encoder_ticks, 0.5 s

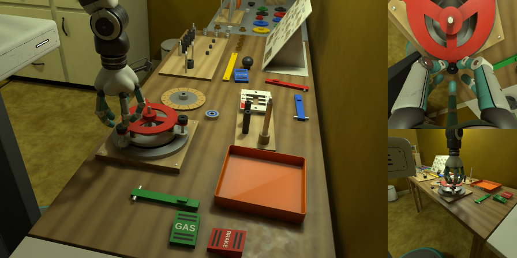R joints -10 21 136 0 23 94, 412 62 127, 0 0 -100, 12 -99 0, 40, tips 0 -28 147, 27 -9 146, 16 23 146, -16 23 147, -27 -9 146. Torso joints 754. Camera 787 -616 613, -21 80 -56, 96 27 2
1934,2288,3594,2044,2311,3114,40,0,-28,147,27,-9,146,16,23,146,-16,23,147,-27,-9,146,754

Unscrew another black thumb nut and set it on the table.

1935,2338,3587,2042,2269,3158,40,0,-28,147,27,-9,146,16,22,146,-16,23,147,-28,-9,146,754
